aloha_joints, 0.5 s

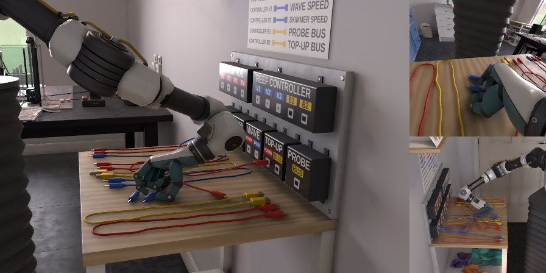R joints -13 61 68 102 -111 -106, 108 -514 1, -49 15 -86, -3 98 19, 11, tips 18 29 106, 18 66 108, 7 44 75, -10 40 66, -22 39 60. Torso joints 402. Base. Camera -626 -949 373, 89 38 -26, 39 -92 1
[-0.222, 1.072, 1.182, 1.773, -1.946, -1.852, 0.11, 0.018, 0.029, 0.106, 0.018, 0.066, 0.108, 0.007, 0.044, 0.075, -0.010, 0.040, 0.066, -0.022, 0.039, 0.060, 0.402, 0.000, 0.000, 0.000]

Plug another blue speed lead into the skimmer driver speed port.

[-0.317, 1.123, 1.329, 1.698, -1.813, -1.789, 0.13, 0.017, 0.027, 0.107, 0.017, 0.066, 0.108, 0.007, 0.044, 0.075, -0.010, 0.040, 0.067, -0.021, 0.039, 0.060, 0.402, 0.000, 0.000, 0.000]
